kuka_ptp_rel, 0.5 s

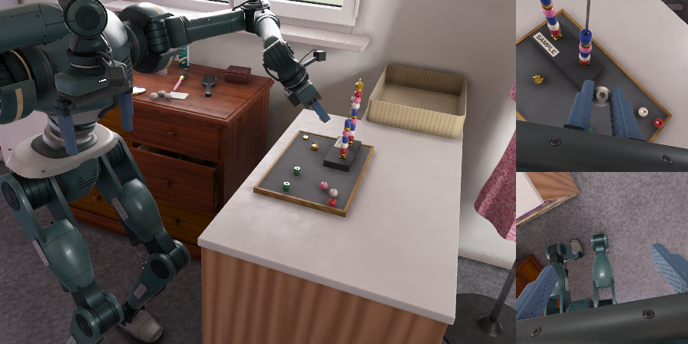R joints 130 52 -102 115 -59 98 -117, 362 -205 302, 0 0 -100, 0 -100 0, 110. L joints 107 61 -107 111 -123 89 -83, 518 374 186, 45 46 -77, 72 -70 1, 20. Torso joints 353. Base. Camera 991 -664 685, -46 72 -52, 82 56 5

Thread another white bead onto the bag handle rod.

L: PTP_REL {A1 4.15, A2 2.57, A3 3.35, A4 -12.70, A5 3.61, A6 -2.44, A7 -16.83}
L: GRIP(0.0)
